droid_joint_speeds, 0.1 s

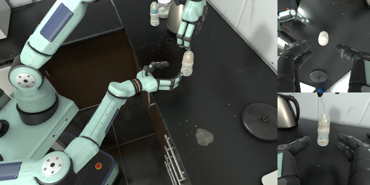R joints -23 104 63 72 14 -45 13, 518 575 80, 49 85 -19, 87 -50 0, 75, tips 0 -49 176, 15 48 178, -15 48 178. L joints 44 35 21 51 -62 106 -160, 563 664 214, 1 -2 -100, 14 99 -2, 69, tips 0 47 176, 15 -45 178, -15 -45 178. Torso joints 535. Camera 737 5 794, -34 46 -82, 88 47 -10

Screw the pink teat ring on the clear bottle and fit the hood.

[0.00, 0.00, 0.00, 0.01, 0.00, -0.01, 0.00, 0.51, 0.000, 0.000, 0.000, 0.000, 0.000, 0.000, 0.000, 0.000, 0.000, 0.00, -0.02, 0.00, 0.02, 0.01, 0.00, 0.00, 0.54, 0.000, 0.000, 0.000, 0.000, 0.000, 0.000, 0.000, 0.000, 0.000, 0.000]
